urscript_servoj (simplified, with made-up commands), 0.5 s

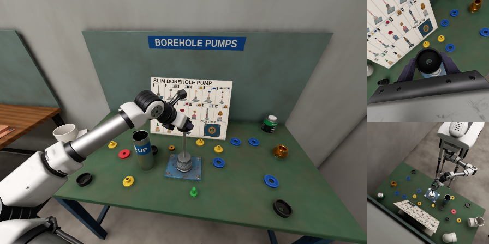R joints -82 94 70 124 84 60 -13, 724 46 300, 60 -38 -70, -54 -84 -1, 63. Torso joints 688. Base. Head 5 36. Camera 257 8 648, 81 7 -59, 9 -100 0
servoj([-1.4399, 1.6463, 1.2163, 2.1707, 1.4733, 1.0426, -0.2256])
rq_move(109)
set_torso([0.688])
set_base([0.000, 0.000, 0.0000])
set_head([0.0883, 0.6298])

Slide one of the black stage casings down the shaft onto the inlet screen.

servoj([-1.4569, 1.5906, 1.3168, 2.2147, 1.5770, 0.9878, -0.2355])
rq_move(128)
set_base([0.000, 0.000, 0.0001])
